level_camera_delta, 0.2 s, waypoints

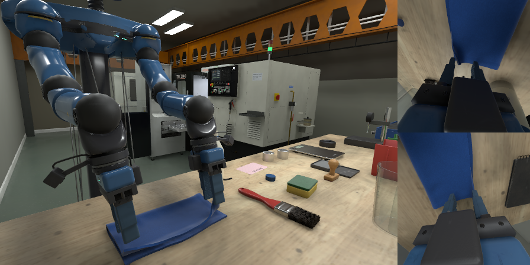R -135 257 342, 20 98 -8, 57 -18 -80, 40. L 41 258 472, 18 97 -17, -44 24 87, 40. Camera 303, 0 19 98, 100 -1 0

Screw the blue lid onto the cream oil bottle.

R500485500500500500500 L500485498
